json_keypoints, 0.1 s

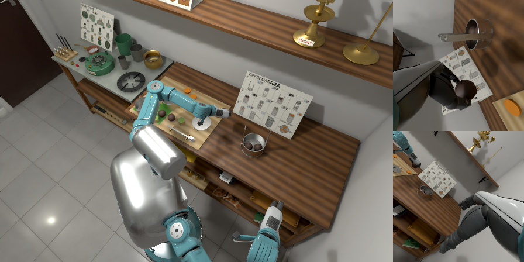R 381 -360 417, 23 13 -97, 84 48 26, 96, tips 15 -12 123, 21 106 124, 4 106 125. L 585 284 196, 51 55 -66, -73 69 0, 27, tips 15 -15 125, 15 -71 126, 6 -44 73. Base. Camera 95 -452 1296, 21 52 -83, 90 -44 -5
{"right": {"points": [354.0, -375.6, 533.0, 332.9, -388.4, 402.0, 429.9, -332.5, 432.3], "thumb": [15.0, -12.0, 123.1], "index": [21.2, 105.6, 124.3], "middle": [4.1, 106.3, 125.3]}, "left": {"points": [523.7, 218.6, 275.3, 568.2, 300.2, 195.8, 602.5, 267.8, 195.8], "thumb": [15.0, -14.8, 124.9], "index": [15.0, -70.5, 125.8], "middle": [6.4, -43.6, 72.7]}, "base": [0.0, 0.0, 0.000]}

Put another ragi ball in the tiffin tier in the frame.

{"right": {"points": [353.7, -375.6, 533.2, 332.7, -388.3, 402.2, 429.6, -332.3, 432.6]}, "left": {"points": [553.4, 171.8, 292.3, 602.1, 249.0, 212.8, 625.6, 227.5, 212.8], "thumb": [14.7, -19.2, 124.7], "index": [14.8, -65.9, 125.3], "middle": [6.4, -43.6, 72.6]}, "base": [0.2, 0.1, 0.000]}
